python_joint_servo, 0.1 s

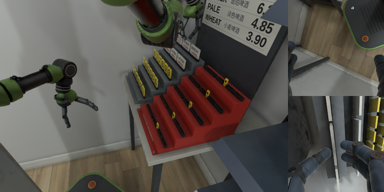R joints -13 49 64 -28 -90 -132, 745 -112 266, -6 5 -100, -75 66 8, 15, tips 0 -17 146, 12 16 146, -12 16 146. L joints 3 -29 114 2 -110 -40, 241 165 -28, 14 -44 -89, -83 43 -35, 126, tips 0 75 145, 12 -74 147, -12 -74 147. Torso joints 669. Base. Camera -70 -391 549, 65 43 -62, 55 -83 1
right.servo_j([-0.227, 0.864, 1.111, -0.492, -1.578, -2.296])
right.gripper.move(0.015)
right.move_thumb(0.000, -0.017, 0.146)
right.move_index(0.012, 0.016, 0.146)
right.move_middle(-0.012, 0.016, 0.146)
left.servo_j([0.059, -0.511, 1.987, 0.036, -1.920, -0.702])
left.gripper.move(0.126)
left.move_thumb(0.000, 0.075, 0.145)
left.move_index(0.012, -0.074, 0.147)
left.move_middle(-0.012, -0.074, 0.147)
torso.move(0.669)
base.move(0.000, 0.000, 0.000)

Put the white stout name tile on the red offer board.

right.servo_j([-0.225, 0.843, 1.085, -0.492, -1.538, -2.276])
right.gripper.move(0.011)
right.move_thumb(0.000, -0.013, 0.144)
right.move_index(0.012, 0.013, 0.145)
right.move_middle(-0.012, 0.013, 0.145)
left.servo_j([0.058, -0.511, 1.987, 0.036, -1.921, -0.702])
base.move(0.000, 0.000, 0.001)
